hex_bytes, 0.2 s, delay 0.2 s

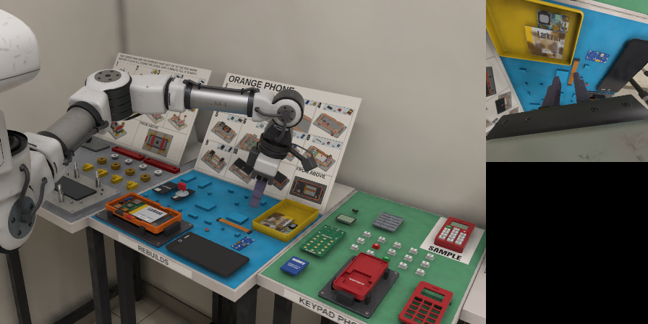R 46 474 922, -24 97 9, -23 4 -97, 25. Base. Camera 550, 1 39 92, 100 -3 0

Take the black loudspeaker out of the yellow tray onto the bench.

9517747B684A7AB9A4C5E800800800
